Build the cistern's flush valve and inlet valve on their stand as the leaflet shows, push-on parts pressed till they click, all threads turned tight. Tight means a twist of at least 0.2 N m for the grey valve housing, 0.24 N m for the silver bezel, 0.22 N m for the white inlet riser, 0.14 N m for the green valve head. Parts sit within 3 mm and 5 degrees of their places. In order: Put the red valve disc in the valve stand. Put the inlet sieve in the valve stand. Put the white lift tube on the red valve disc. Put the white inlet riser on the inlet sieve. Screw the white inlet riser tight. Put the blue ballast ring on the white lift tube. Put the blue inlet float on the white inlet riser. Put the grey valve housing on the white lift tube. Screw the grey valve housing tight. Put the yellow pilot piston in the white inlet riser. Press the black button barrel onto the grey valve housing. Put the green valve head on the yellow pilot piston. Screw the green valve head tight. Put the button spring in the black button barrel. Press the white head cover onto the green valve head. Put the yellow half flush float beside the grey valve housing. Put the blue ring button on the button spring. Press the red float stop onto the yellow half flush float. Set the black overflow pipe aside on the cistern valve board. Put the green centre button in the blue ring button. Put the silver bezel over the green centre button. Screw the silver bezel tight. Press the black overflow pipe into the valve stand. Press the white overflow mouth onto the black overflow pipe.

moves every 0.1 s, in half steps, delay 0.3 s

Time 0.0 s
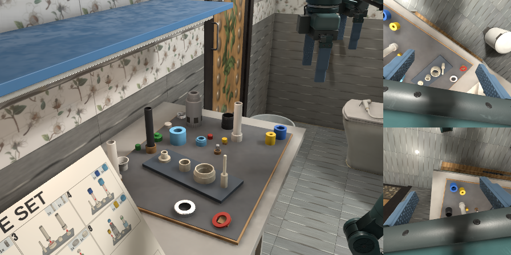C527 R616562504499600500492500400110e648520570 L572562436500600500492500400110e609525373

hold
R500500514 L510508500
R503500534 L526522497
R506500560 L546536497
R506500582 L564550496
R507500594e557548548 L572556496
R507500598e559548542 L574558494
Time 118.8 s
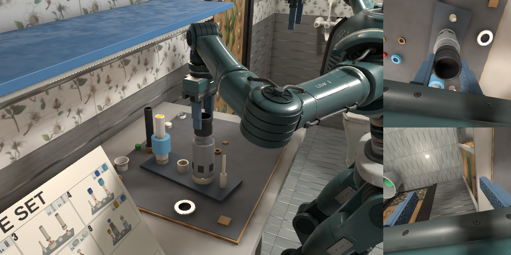C527 R597562570499600500455500411110e660537599 L511598444500600500442500418043e535560375

L502542498
L504536498
hold
hold
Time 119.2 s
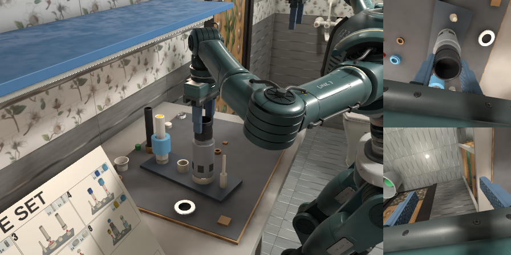C527 R598562570499600500455500411110e660537599 L511601444499600501442500418043e536560374

L502526498
L502518498
L500508498
L500502500498500496510
L500500500
hold
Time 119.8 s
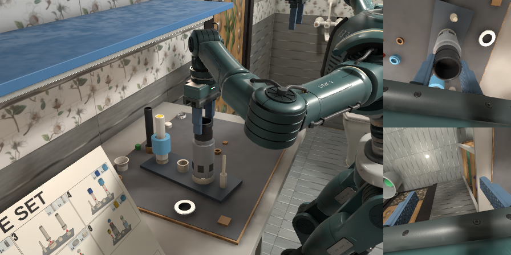C527 R598562570499600500455500411110e660537599 L511601444498600501442500418043e536560374

hold
L500496500
L500478500
L500458500
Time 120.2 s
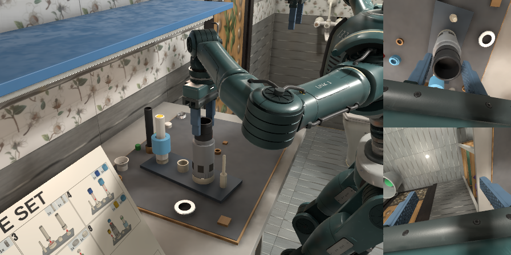C527 R597562570499600500455500411110e660537599 L511602444500600500442500418053e536560374

L498448504502500502500
L495452512502500502496
L487470533502494504500
L476490554505488508500
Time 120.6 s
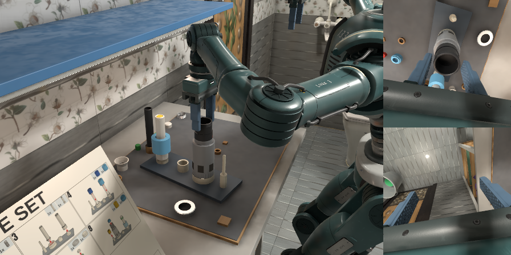C527 R597562570499600500455500411110e660537599 L511597444500600500442500418053e535559375

L466516575507482511500
L459536586507476515500
L453552588510472519500
L450562584510468523500
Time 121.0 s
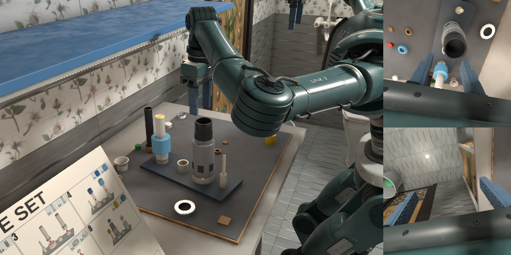C527 R597562570499600500455500411110e660537599 L508590451497600503446500416049e531557381

L452568578510464525500
L452570576508462527500e479524562
L450568576506462528500e480522572
L448568574504464526500
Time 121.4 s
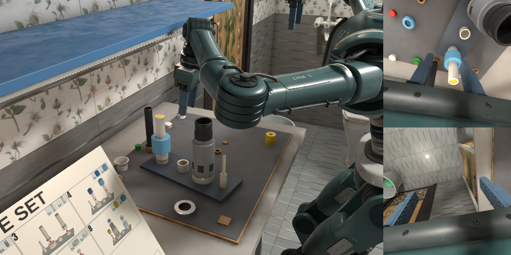C527 R597562570499600500455500411110e660537599 L498600469483598506464500407049e525561393

L448568572504466526500
L446566573502468524500
L445564569500470522500
L445560565499476518500
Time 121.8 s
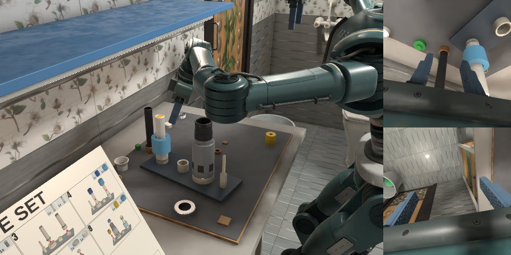C527 R597562570499600501455500411110e660537599 L488614485464593503490500400049e520566409

L454550550501484514500
L466534533501490508500
L481518516500494504500
L492506505
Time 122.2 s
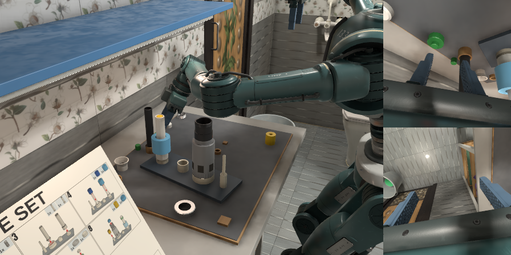C527 R597562570499600500455500411110e660537599 L477627500451587494512500401049e520572430

hold
hold
L500518500
L500534500500502502500
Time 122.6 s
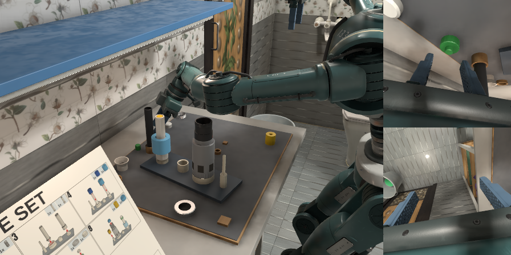C527 R597562570499600500455500411110e660537599 L472632505448585492517501401049e521575437

L500538500
L500532500500500500500
L500520500
hold
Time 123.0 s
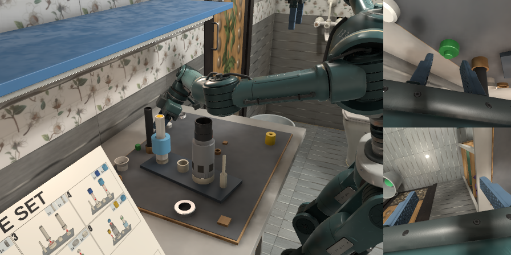C527 R597562570499600500455500411110e660537599 L472636504447585492516501401049e522576437

hold
L500500500500500500483
hold
hold
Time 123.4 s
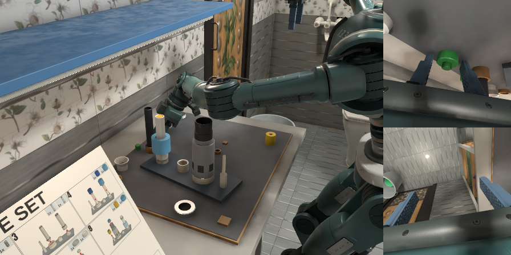C527 R597562570499600500455500411110e660537599 L472640504447585492516501401049e522578438

hold
hold
hold
L502500500500500500495
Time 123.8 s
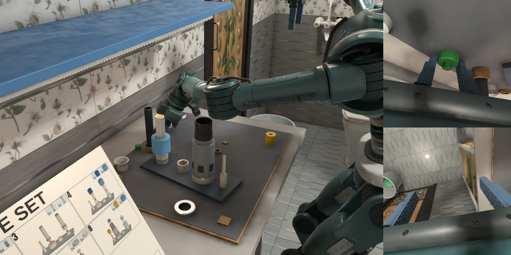C527 R597562570499600500455500411110e660537599 L472640504447585492517501401035e522578438

hold
L500500500
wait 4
L500478502
L502452502500500502500
L504428506499500508500
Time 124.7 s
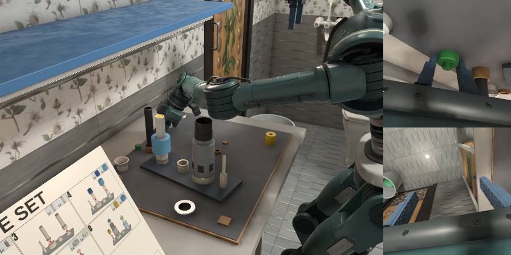C527 R597562570499600500455500411110e660537599 L472640504447585492517501401035e522578438

L509414509497498516500
L516408499496498522500
L521410482494498527500
L525414464494498525500
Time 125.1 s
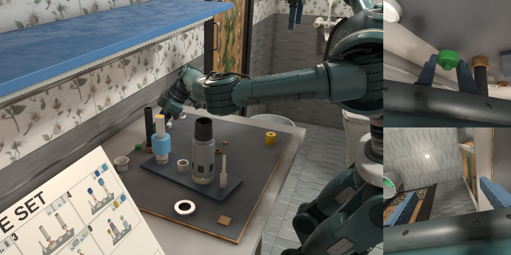C527 R597562570499600500455500411110e660537599 L473631505445583492516501401035e521574437

L530420451495498518500
L527434442498498506500
L519450434502498494500e497482432
L510466421503500482500
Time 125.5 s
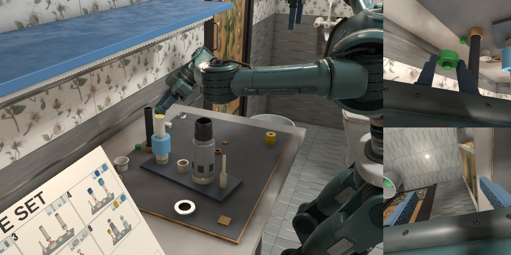C527 R597562570499600500455500411110e660537599 L477612502431572489517501402035e520566433

L501476410504502474500
L494480404504502474500
L493486408504500476500
L492494428503500484500
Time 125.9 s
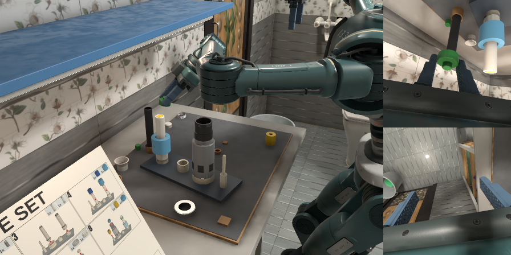C527 R597562571499600500455500411110e660537599 L481601488433573489518501402035e519561419

L492500448501500492500
L496502474
hold
L500500500
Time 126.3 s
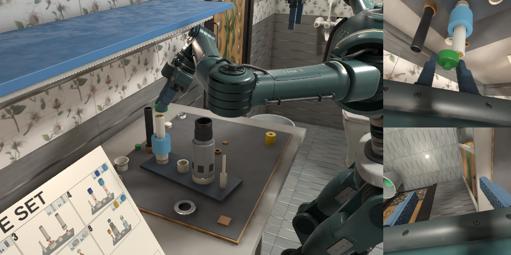C527 R597562570499600500455500411110e660537599 L480597469446584492517501401035e522559400

hold
L498502500
L498510500
L498518500
L498522500
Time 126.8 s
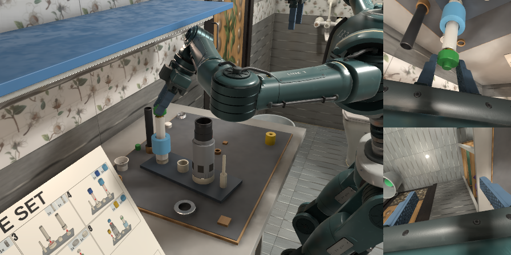C527 R597562570499600500455500411110e660537599 L479598466447584492517501401035e523559397

L498522498
hold
hold
L498512498500500498500
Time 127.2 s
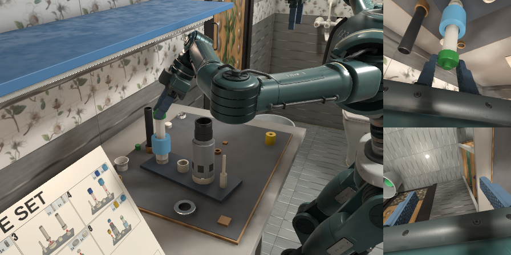C527 R597562570499600500455500411110e660537599 L479601466447584492517501401035e523560397

hold
L498510498
L498506498
L498502498500500498510
L498500498500500498509
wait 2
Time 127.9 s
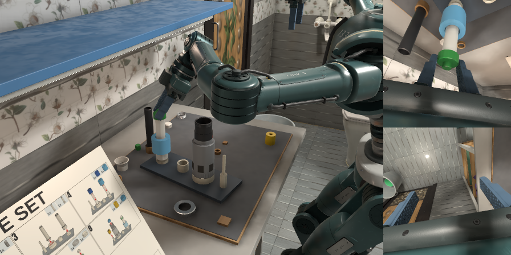C527 R598562570499600500455500411110e660537599 L479601466447584492517501401035e523561397

L502502502500496500500
L502514500502476496500
L502530498503452492500
L502542498505430488500
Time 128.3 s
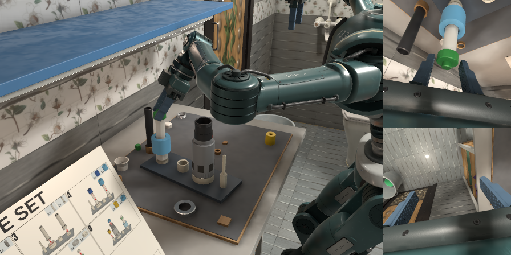C527 R597562570499600500455500411110e660537599 L479601466447585492517501401044e523560397

L504548498507416485500
L506544498509416487500e490508551
L506532498511424489500e493494539
L504516498509438493500e496484524
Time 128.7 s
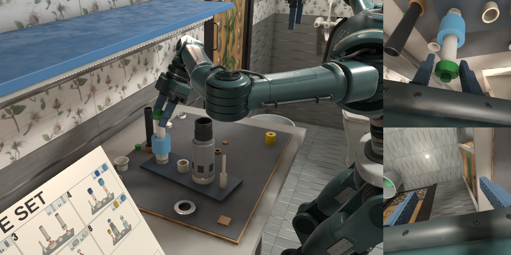C527 R597562570499600500455500411110e660537599 L479608466460589476554501416044e521563404

L504508500510450495500e497490516
L502504502512444497500e497486514
L502500502514428497500
L502498502516416499500
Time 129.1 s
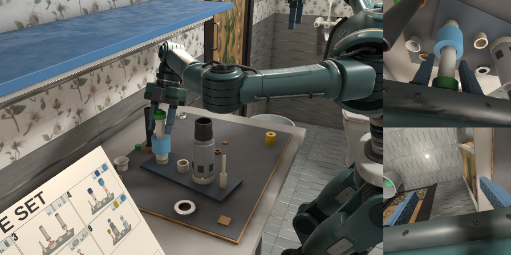C527 R597562570499600501455500411110e660537599 L480614465483593467589500454044e519563413

L504502502518410501500
L502502502518408505500
L502500502519406507500
L502500502517406509500
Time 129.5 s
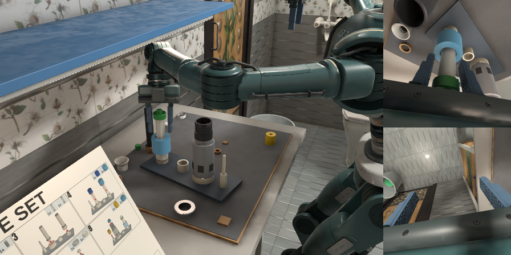C527 R597562570499600500455500411110e660537599 L481614466501596473600500506044e519562416

L500500502515408511500
L498500502511410513500
L498500502509412515500
L498500502505424514500
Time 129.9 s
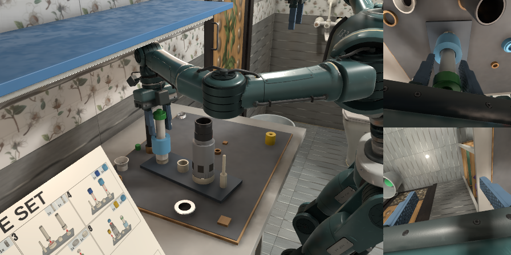C527 R597562570499600500455500411110e660537599 L481614466509599490573500568044e520564411

L498500500503440512500
L500500500500466506500
L500500500500488502500
hold
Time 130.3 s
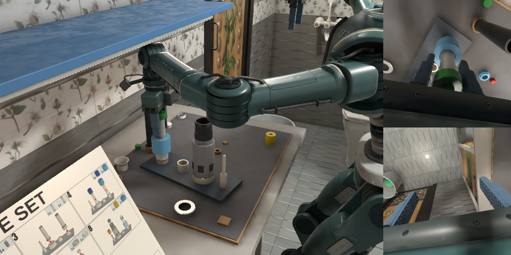C527 R597562570499600500455500411110e660537599 L481614466502600500522500597044e521566404

hold
L500500502
L500500502500502500488
L500500502
hold
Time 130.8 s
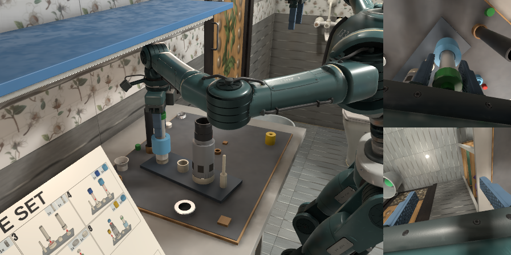C527 R597562570499600500455500411110e660537599 L481614466500600501512499599044e522566403

hold
L500500502500504502500
L500500502500524502495e500494498
L502500502500548500500
L502500502500578500500
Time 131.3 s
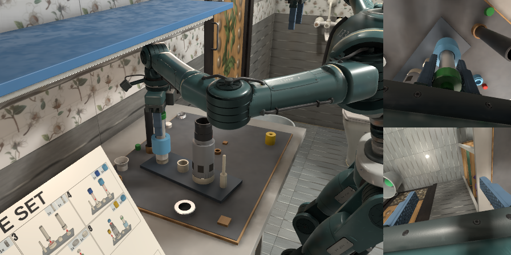C527 R597562570499600500455500411110e660537599 L481614467500600501513499599035e522566403

L502500500500600500500
L502500500500612500500
L502500500500614500500
L500500500500612500500
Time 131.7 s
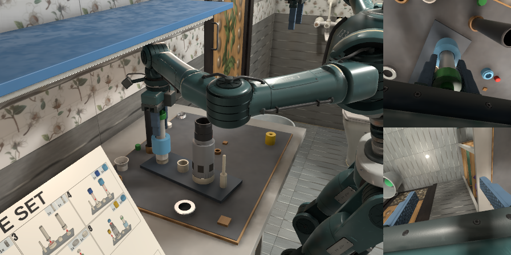C527 R597562570499600500455500411110e660537599 L481614467499600501545500590035e522565403

L500500500500612500500
L500500500500612500500
L500500500500614500500
L500500500500614500500
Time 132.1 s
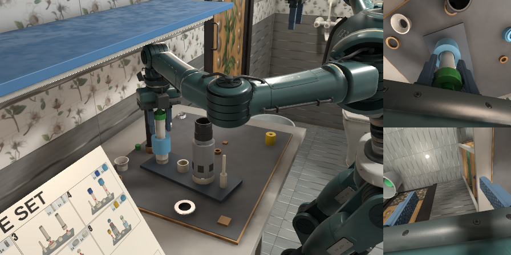C527 R597562570499600500455500411110e660537599 L481614467500600501596500529035e522565403

L500500500500612500500
L500500500500612500500
L500500500500612500500e500488498
L500500500500614500500
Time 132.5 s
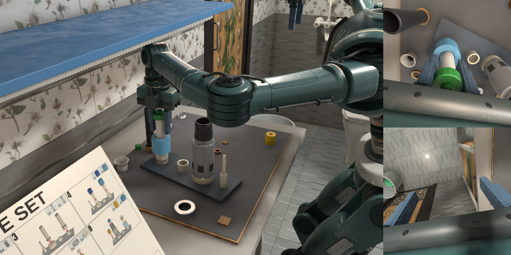C527 R597562570499600500455500411110e660537599 L481614467500600501586501449035e522565403

L498500500500614500500
L498500502500614500500
L498500502500608500500
L498500502500590500500
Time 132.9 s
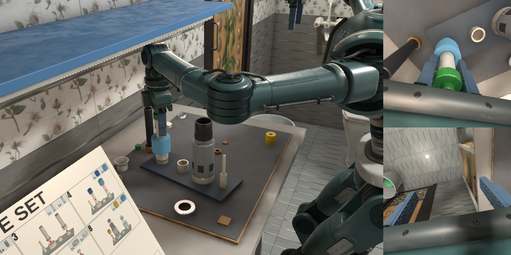C527 R597562570499600500455500411110e660537599 L481614467500600501521501402035e521563403

L500500502500566500500
L500500502500536500500
hold
L500500502500502500500
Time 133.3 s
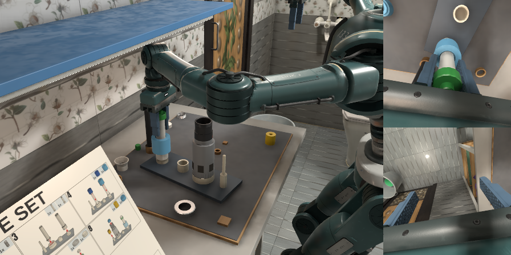C527 R597562570499600500455500411110e660537599 L481614466500600500448500415035e521563403

hold
L500500502500496500510
L500500502500480500509
L500500502500458500500
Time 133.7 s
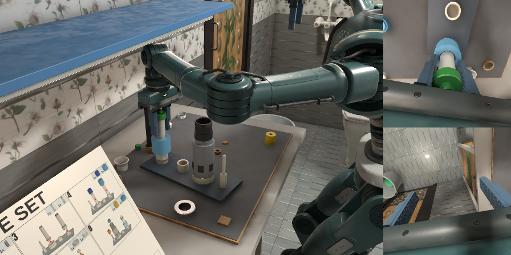C527 R597562570499600500455500411110e660537599 L481614466500600500435500424035e521563403

L500500500500428500500
L500500500500404500500
L500500500500394500500
L500500500500392500500
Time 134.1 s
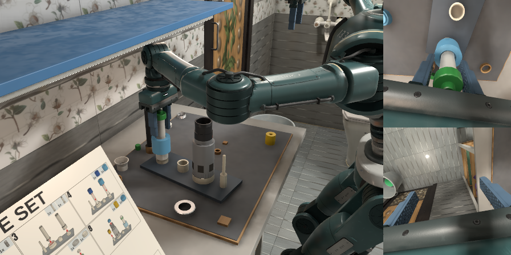C527 R597562570499600500455500411110e660537599 L481614467500600500442500419044e521563403

L500500500500390500500
L500500500500390500500
L500500500500392500500
L500500500500392500500
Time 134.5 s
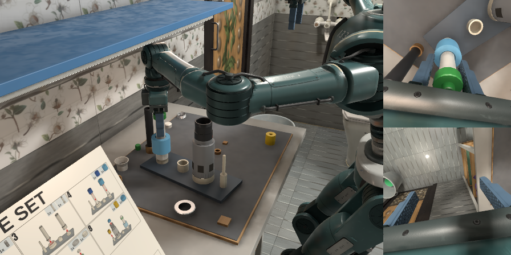C527 R597562570499600500455500411110e660537599 L481614467500600500517500401044e521564403

L500500500500390500500e500498500
L500500500500390500500
L500500500500390500500
L500502500500392500500
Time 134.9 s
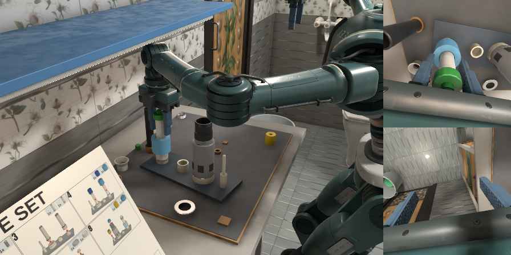C527 R597562570499600500455500411110e660537599 L481614467500600500582500443044e521565403

L500500500500392500500
L500500500500390500500
L500500500500390500500
L500500500500390500500
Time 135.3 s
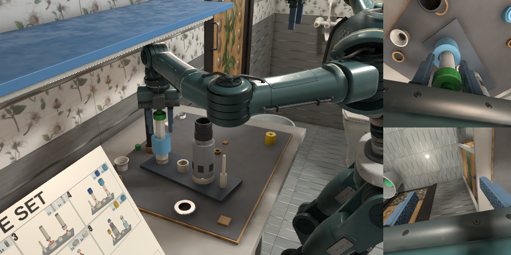C527 R597562570499600500455500411110e660537599 L481614467500600500598500520044e522565403

L500500500498392500500e500496500
L500500500498394500500
L500500500500408500500
L500500500500428500500
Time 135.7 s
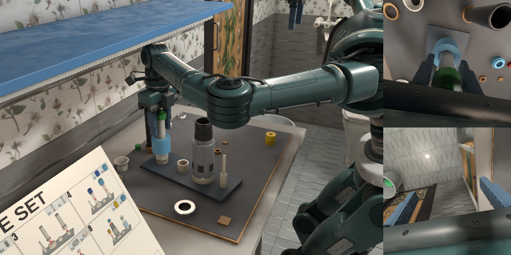C527 R597562570499600500455500411110e660537599 L481614467500600501553499585044e522566403

L500500500500460500500
L500500500500486500500
L500500500
L500500500500500500487
